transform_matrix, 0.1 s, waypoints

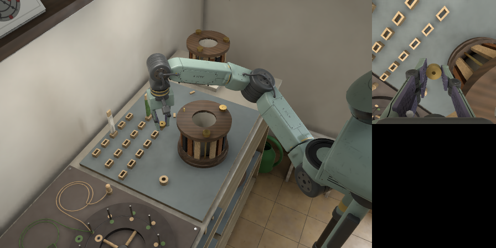R 776 111 1019, 0 1 -100, -58 -81 -1, 25. Base. Camera 182 762 1916, 42 -56 -72, -80 -59 0
matrix: 0.813 -0.582 0.001 0.776 -0.582 -0.813 0.009 0.111 -0.004 -0.008 -1.000 1.019; gripper: 0.025
base: 0.000 0.000 0.000

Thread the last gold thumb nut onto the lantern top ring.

matrix: 0.983 -0.184 0.004 0.774 -0.184 -0.983 0.003 0.099 0.003 -0.004 -1.000 1.069; gripper: 0.019
base: -0.001 0.000 0.000
